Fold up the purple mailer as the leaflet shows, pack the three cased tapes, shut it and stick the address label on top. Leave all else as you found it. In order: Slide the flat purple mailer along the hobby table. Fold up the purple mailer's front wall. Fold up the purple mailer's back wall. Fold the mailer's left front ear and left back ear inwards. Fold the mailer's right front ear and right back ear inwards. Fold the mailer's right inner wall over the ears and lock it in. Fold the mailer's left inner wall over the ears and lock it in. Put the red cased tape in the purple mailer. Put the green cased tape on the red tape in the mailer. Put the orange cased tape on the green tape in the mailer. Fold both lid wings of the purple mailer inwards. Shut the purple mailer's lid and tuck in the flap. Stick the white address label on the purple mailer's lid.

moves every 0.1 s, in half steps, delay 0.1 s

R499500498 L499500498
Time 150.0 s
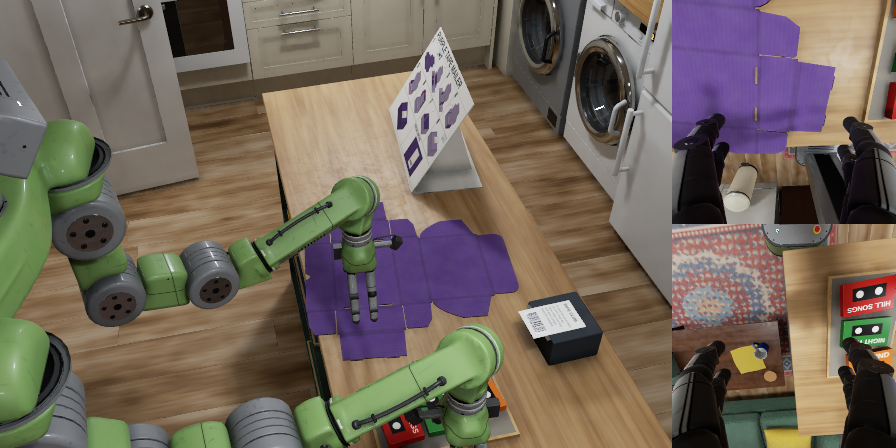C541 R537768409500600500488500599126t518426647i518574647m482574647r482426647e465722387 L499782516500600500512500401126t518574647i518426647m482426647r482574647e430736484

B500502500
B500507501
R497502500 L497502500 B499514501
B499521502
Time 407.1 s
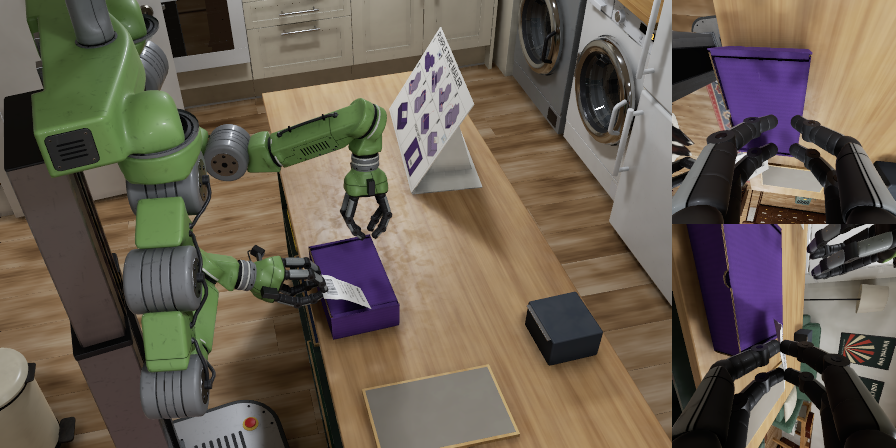C541 R480773515587544522542410512000t518490645i518503643m482506644r482494645e424740421 L504772552498596473597509523014t518515647i518485646m482485646r482515646e433731568

R525504559503500500500r502512494
R522504556m500487493r502512494
R520504553t500504499i500493497m500489495r502509496
R516504545t500502499i500495498m500491496r502508497
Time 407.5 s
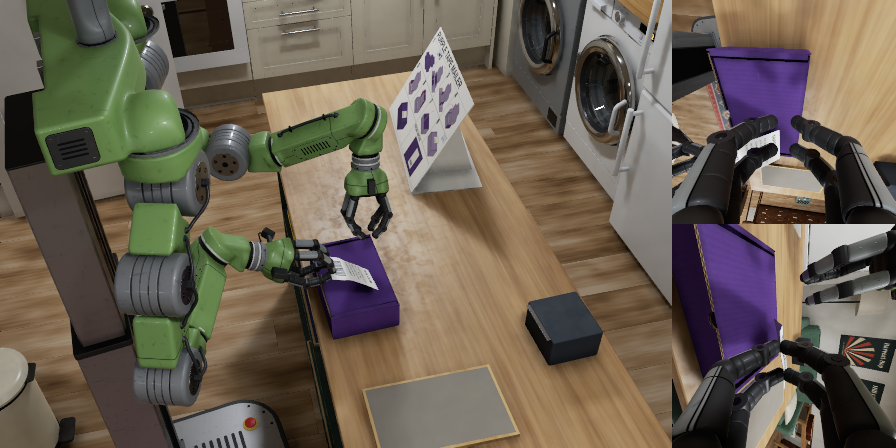C541 R484773529587544522543410511000t518490646i518503643m482505644r482494645e420749434 L505772552498596473597509523014t518515647i518485646m482485646r482515646e433731568

R511504532i500496498r502507497
R506502511500500500500r502507497
R504502499r502507497
Rr502507497
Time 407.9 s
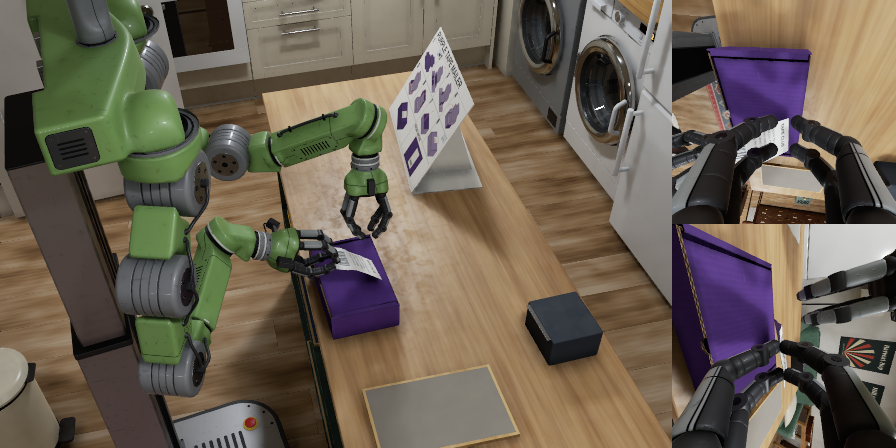C541 R485773533587544522543410511000t518490646i518503643m482506644r482494645e420752439 L504772552498596473597509523014t518515647i518485646m482485646r482515646e433731568

Rr502507497
R504508495506502501500r502507497
R510516493512504503500r502507497
R511524492515504504500m500491495r502507497
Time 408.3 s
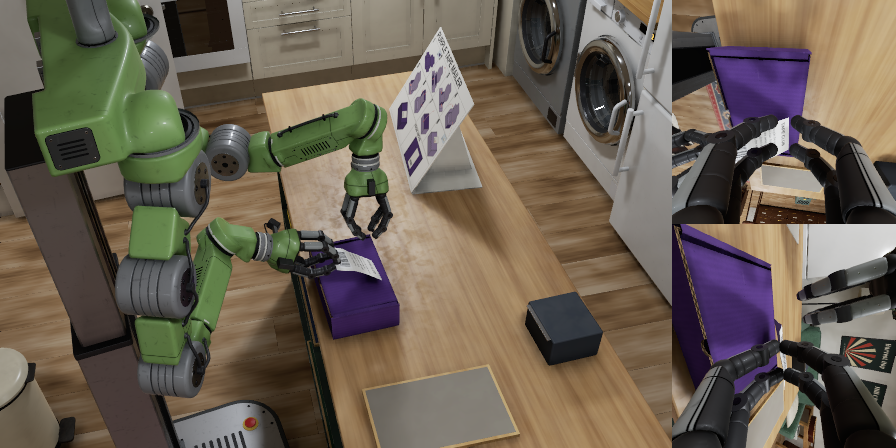C541 R486774533587544522543410508000t518490646i518503643m482506644r482494645e420752439 L504772552498596473597509523014t518515647i518485646m482485646r482515646e433731568

R508528494510504503500r502507497
R504528495506502501500r502507497
R501526494503500500500r502507497
R498526494r502507497 L502506486
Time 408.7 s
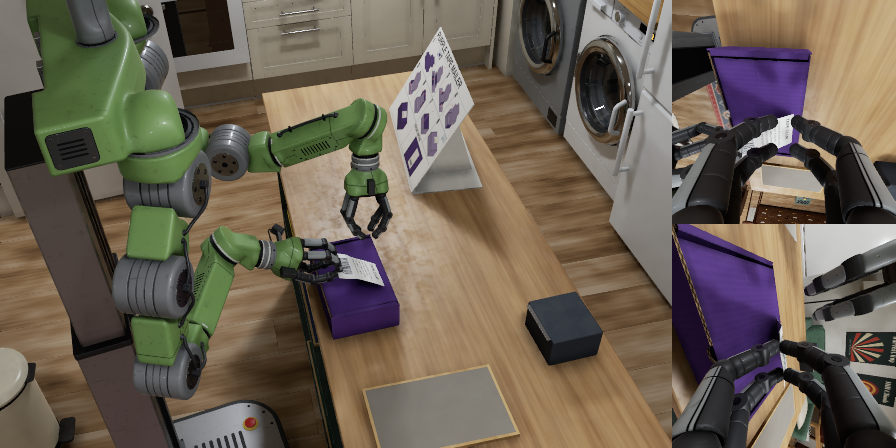C541 R486780533587544523545411501000t518490646i518503643m482505644r482494645e418752438 L504772552498596473597509523014t518515647i518485646m482485646r482515646e433731568

R496524495r502507497 L504510465
R495524494m500490495r502507497 L505516444
R495524494r502507497 L507520430
R498518494r502507497 L507524430
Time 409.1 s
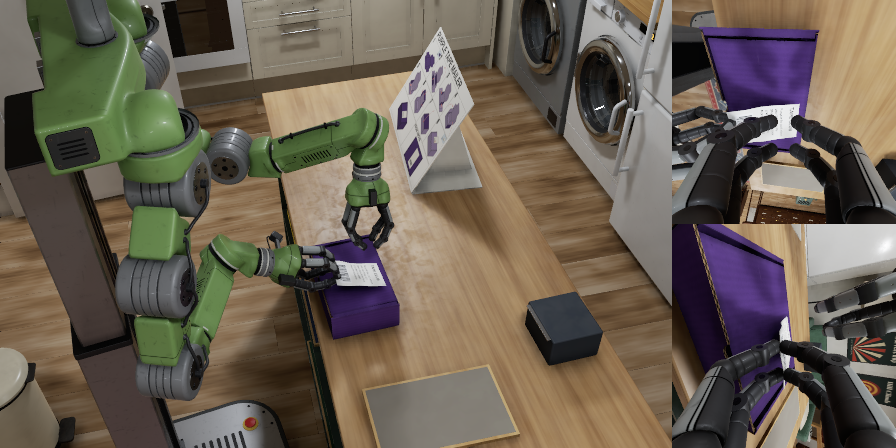C541 R485785532587544523545411501000t518490646i518503643m482505644r482493645e420752437 L505775542498596473597509523013t518515647i518485646m482485646r482515646e434732564

Rr502507497 L504532442
Rr502507497 L497538460
Rr502507497 L492542479
Ri500495498r502507497 L490542490
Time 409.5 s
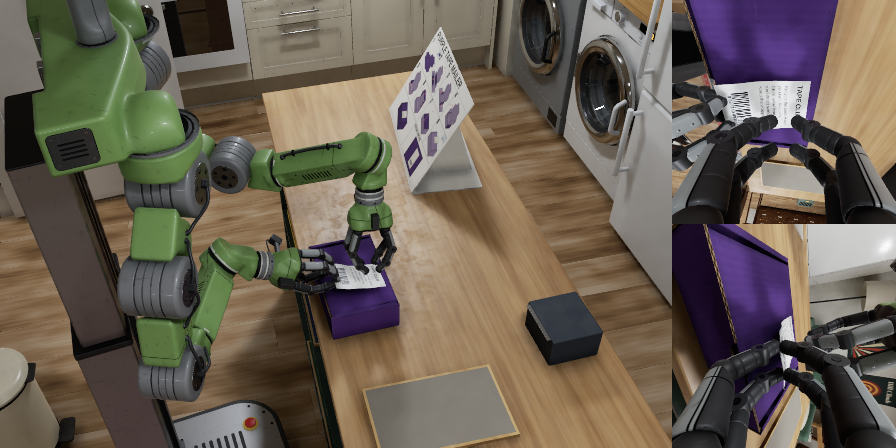C541 R485786532587544523545411501000t518490646i518503643m482505644r482493645e420752437 L505783533497596473597509523013t518515647i518485646m482485646r482515646e434735561

Rr502507497 L492540493
Rr502507497 L494534495
Rr502507497 L498524497
Rr502507497 L500522497
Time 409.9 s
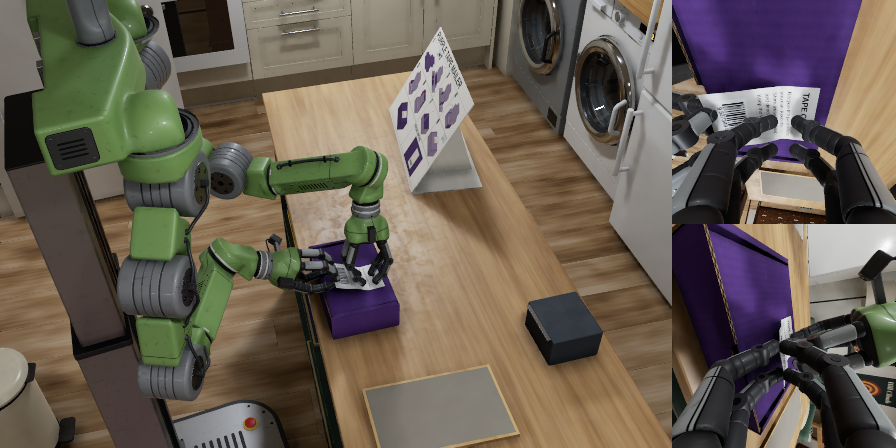C541 R485786532587544523545411501000t518490646i518502644m482505644r482493645e420752437 L503789533498596473597509523012t518514646i518486646m482485646r482515646e432738562

Ri500495497r502507497 L500524497t500501500
Rm500491495r502508497 L498526497i500499501
Rm500490495r502508496 L495526496t500504502
Rr502508496 Lt500505502i500498502
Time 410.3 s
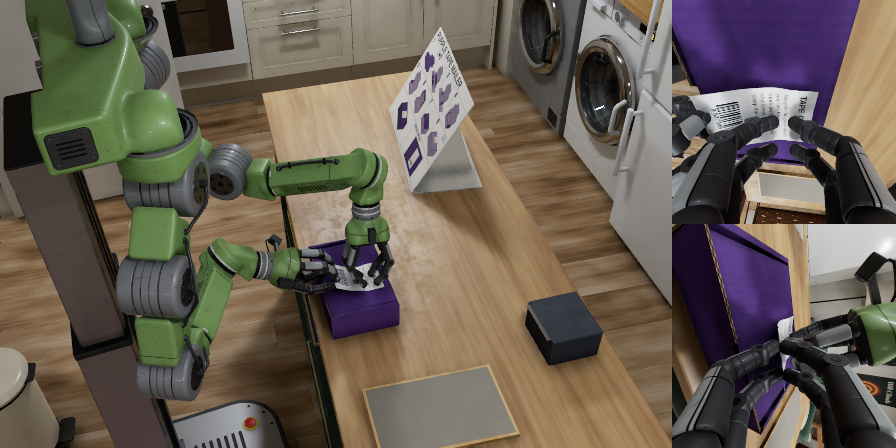C541 R484786532587544523545411501000t518489646i518502643m482505644r482493646e420752438 L504789533499596473597508524008t518511644i518487645m482485646r482515646e432739562

Rm500491496r502508497 Lt500506503i500497502
Rr502508497 Lt500507503i500496502
Rt500501500i500498499m500496498r501504499 Lt500507504i500496503
Rt500501500i500500501m500500499r500501500 Lt500508504i500495503
